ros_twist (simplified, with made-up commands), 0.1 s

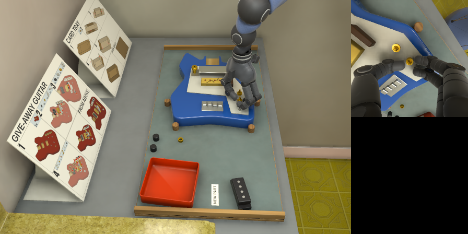R 679 -251 60, -1 0 -100, -85 52 1, 17, tips 0 -21 159, 15 19 160, -15 18 159. Base. Camera 490 762 911, 29 -68 -67, -93 -35 -5

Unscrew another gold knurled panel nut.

twist: {linear: {x: 0.006, y: -0.007, z: -0.005}, angular: {x: -0.06, y: 0.00, z: -1.07}}
gripper: {position: 0.011}
thumb: {thumb_x: 0.000, thumb_y: 0.059, thumb_z: 0.000}
index: {index_x: 0.000, index_y: -0.047, index_z: 0.002}
middle: {middle_x: 0.000, middle_y: -0.040, middle_z: 0.009}
cmd_vel: {linear: {x: 0.000, y: 0.000}, angular: {z: 0.00}}
